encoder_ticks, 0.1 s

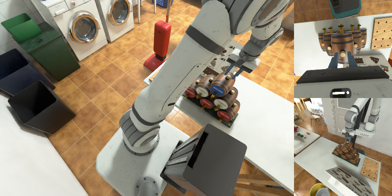R joints 112 27 100 0 53 -15, -142 -493 314, 0 0 -100, 99 -13 0, 28. Torso joints 600. Base. Head -55 61. Camera -39 96 833, 28 -40 -87, -82 -57 0
3327,2352,3188,2051,2649,1876,28,600,0,0,2048,1422,2741

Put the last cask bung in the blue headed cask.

3333,2300,3199,2051,2691,1870,68,600,0,0,2048,1422,2741
